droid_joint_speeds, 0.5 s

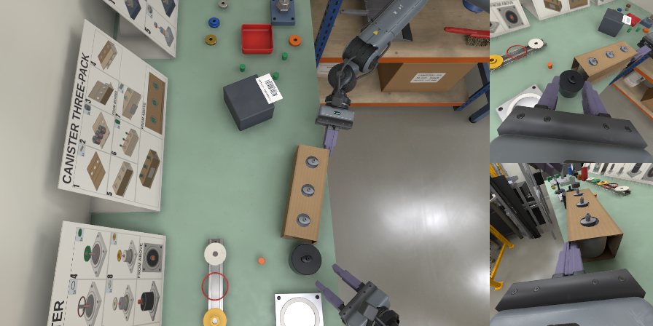R joints 82 48 -112 100 -2 28 -113, 506 -36 49, 8 94 -34, 100 -9 -1, 1. L joints 38 88 -44 122 -31 5 -98, 510 305 136, 61 -54 -57, -66 -75 0, 44. Torso joints 373. Base. Camera 720 333 954, 1 -32 -95, -99 -11 3

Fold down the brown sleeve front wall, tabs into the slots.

[-0.03, -0.02, 0.00, -0.04, 0.02, 0.01, -0.02, 1.00, 0.00, 0.00, 0.00, 0.00, 0.00, 0.00, 0.00, 0.53, 0.000, 0.000, 0.000, 0.000]
